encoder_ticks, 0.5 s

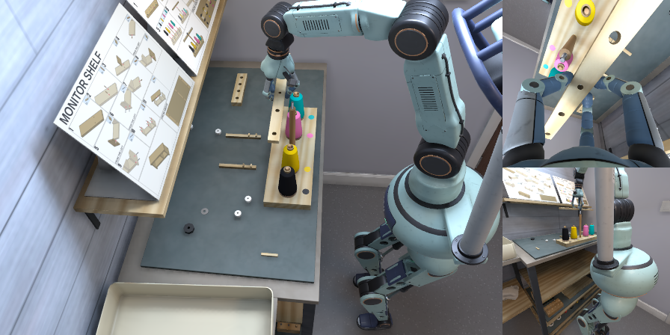R joints 27 9 93 5 68 -25, 423 -203 1153, 6 -1 -100, 100 -6 6, 30, tips 0 -30 147, 15 12 144, -16 12 144. Torso joints 283. Base. Camera 374 771 2053, 10 -61 -79, -100 -6 -8
2355,2150,3109,2099,2823,1765,30,0,-30,147,15,12,144,-16,12,144,283,0,0,2048

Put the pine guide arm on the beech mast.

2357,2125,3132,2098,2831,1764,15,0,-13,140,13,-1,141,-17,2,142,283,0,0,2048
